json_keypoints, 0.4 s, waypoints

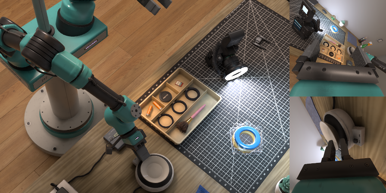R 772 -159 69, 79 -6 -61, -60 7 -79, 18. L 462 247 347, 96 6 -28, 18 -88 44, 94. Camera 1190 -674 1590, -34 40 -85, 72 69 4
{"right": {"points": [677.2, -151.5, 141.6, 783.6, -160.2, 83.7, 760.7, -157.5, 53.6]}, "left": {"points": [347.3, 240.2, 380.2, 472.6, 196.9, 372.0, 452.1, 297.1, 321.7]}}

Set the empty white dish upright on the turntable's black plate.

{"right": {"points": [635.5, -147.9, 206.2, 758.0, -158.5, 169.6, 703.5, -152.0, 97.6]}}
